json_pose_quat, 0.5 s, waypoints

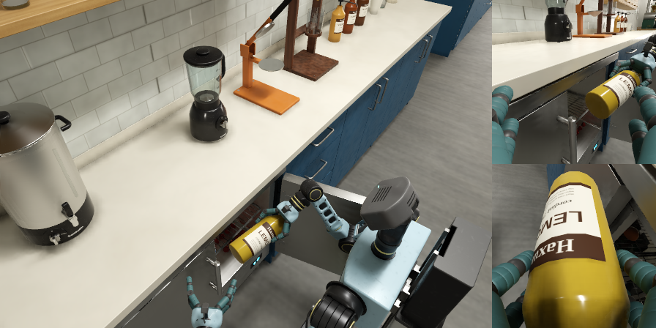R 433 30 793, 31 76 -58, 94 -16 29, 72, tips 19 -42 131, 19 46 131, -19 44 131, -19 -41 131. L 400 359 899, 59 -80 -7, -81 -59 -3, 112, tips 19 66 131, 19 -66 131, -19 -66 131, -19 66 131. Camera 3 690 1871, 46 -57 -69, -77 -63 0
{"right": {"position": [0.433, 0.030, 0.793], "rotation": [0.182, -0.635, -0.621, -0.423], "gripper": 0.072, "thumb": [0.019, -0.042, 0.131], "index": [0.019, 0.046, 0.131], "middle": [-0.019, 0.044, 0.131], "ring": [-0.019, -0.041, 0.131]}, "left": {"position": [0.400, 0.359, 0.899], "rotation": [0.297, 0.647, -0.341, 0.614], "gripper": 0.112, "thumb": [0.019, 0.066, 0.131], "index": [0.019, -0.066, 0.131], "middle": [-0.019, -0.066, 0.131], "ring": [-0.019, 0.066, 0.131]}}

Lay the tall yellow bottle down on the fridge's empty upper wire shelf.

{"right": {"position": [0.432, 0.029, 0.662], "rotation": [0.186, -0.632, -0.617, -0.430], "gripper": 0.058, "thumb": [0.019, -0.011, 0.124], "index": [0.021, 0.000, 0.119], "middle": [-0.017, -0.002, 0.120], "ring": [-0.017, 0.004, 0.117]}, "left": {"position": [0.400, 0.358, 0.766], "rotation": [0.296, 0.647, -0.342, 0.614]}}
